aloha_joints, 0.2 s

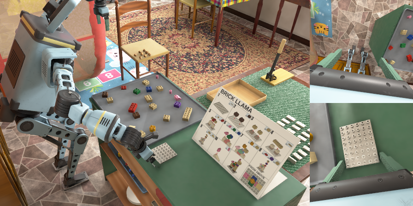R joints 107 111 -99 63 132 -57 -63, 248 -820 15, 47 1 -88, 2 -100 0, 103. L joints 156 14 -86 89 123 -101 79, 432 17 317, 0 0 -100, 0 -100 0, 110. Torso joints 331. Base. Camera -220 -1572 1036, 43 66 -62, 84 -55 0
[2.721, 0.248, -1.510, 1.549, 2.147, -1.770, 1.379, 1.00, 1.876, 1.938, -1.723, 1.096, 2.296, -1.003, -1.104, 0.94, 0.331, 0.000, 0.000, 0.000]

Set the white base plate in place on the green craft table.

[2.721, 0.249, -1.509, 1.550, 2.147, -1.770, 1.379, 1.00, 1.861, 1.950, -1.683, 1.106, 2.279, -1.021, -1.085, 0.99, 0.331, 0.000, 0.000, 0.000]
